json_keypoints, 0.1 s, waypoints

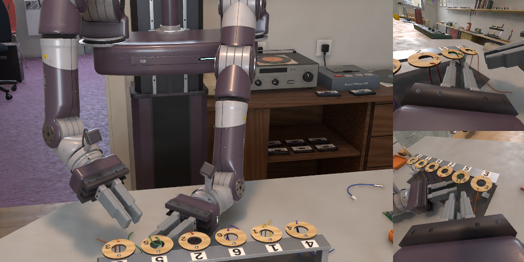R 573 -157 868, 68 52 -51, 61 -79 0, 14. L 612 -105 835, 72 -69 -5, -69 -72 -1, 17. Base. Camera 1310 -164 1303, -92 16 -35, 17 98 0
{"right": {"points": [491.2, -219.9, 929.3, 562.9, -143.7, 868.2, 583.5, -170.7, 868.2]}, "left": {"points": [525.7, -21.8, 841.0, 599.2, -118.2, 834.5, 624.9, -91.6, 834.7]}, "base": [0.0, 0.0, 0.000]}

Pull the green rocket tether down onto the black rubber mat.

{"right": {"points": [490.2, -220.0, 929.0, 562.4, -144.0, 868.1, 582.9, -171.1, 868.1]}, "left": {"points": [532.9, -26.9, 840.3, 606.4, -123.3, 833.6, 632.1, -96.7, 833.8]}, "base": [0.0, -0.1, 0.000]}
